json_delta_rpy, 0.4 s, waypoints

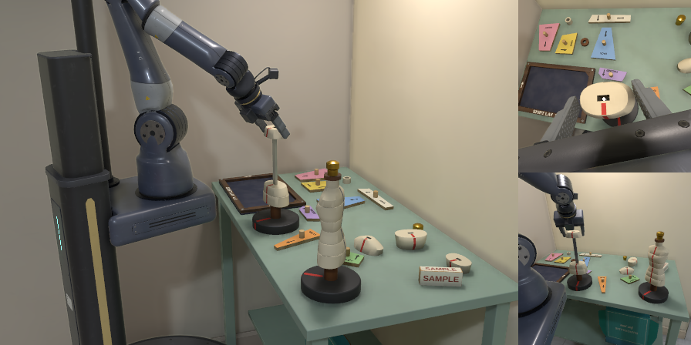R 328 -123 276, 61 5 -79, 9 -100 0, 74. Base. Camera -508 -1314 638, 52 79 -31, 83 -56 -2

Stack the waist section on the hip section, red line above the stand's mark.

{"arm": {"position": {"x": -0.1, "y": 0.3, "z": -81.9}, "rotation": {"roll": 0.0, "pitch": 0.0, "yaw": 0.5}, "grip": 0.62}, "base": {"forward": -0.1, "left": 0.0, "turn_left": 0.0}}
